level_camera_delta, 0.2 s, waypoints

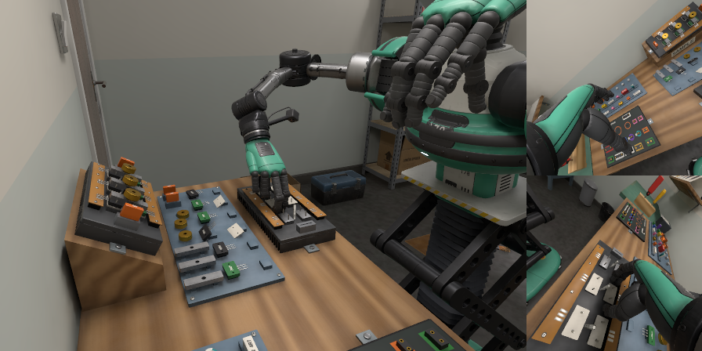R 21 342 687, 1 100 -1, 36 -1 -93, 47, tips 14 15 124, 24 78 126, 6 78 125, -10 40 63, -22 40 57. L 180 68 356, 0 100 0, 92 0 39, 96, tips 15 12 123, 21 -106 124, 4 -106 125, -13 -107 122, -28 -104 102. Base. Camera 387, 0 38 93, 100 0 0

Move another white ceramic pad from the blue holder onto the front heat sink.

R500500500500500500499t501501500i500500500m500500500r500500503l501500501 B500500500
